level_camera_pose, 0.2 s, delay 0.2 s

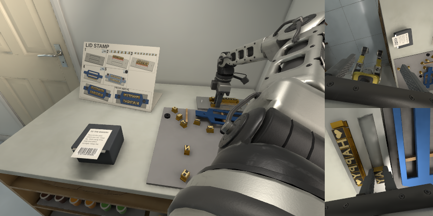R 265 385 586, 0 100 0, -13 0 -99, 21. L -271 3 155, 0 100 0, 58 0 82, 110. Base. Head -55 35. Camera 1279, 0 58 82, 100 0 0
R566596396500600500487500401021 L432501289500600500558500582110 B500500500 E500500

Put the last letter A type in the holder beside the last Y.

R566596396500600500487500401033
